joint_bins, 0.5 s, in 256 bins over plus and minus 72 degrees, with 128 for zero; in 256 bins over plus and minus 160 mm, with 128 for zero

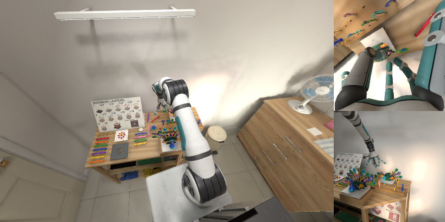R joints 0 56 71 -18 56 14, 716 -69 170, -3 -26 -96, 100 -6 -1, 22, tips 0 -19 147, 113 -37 129, 11 15 147, -12 15 147, -113 -37 129. Torso joints 773. Base. Camera 19 162 938, 63 -22 -74, -32 -95 0

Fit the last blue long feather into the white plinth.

139 110 157 172 111 95 36 128 128 128 128 128 128 128 128 128 128 128 128 128 128 128 128 128 128 128
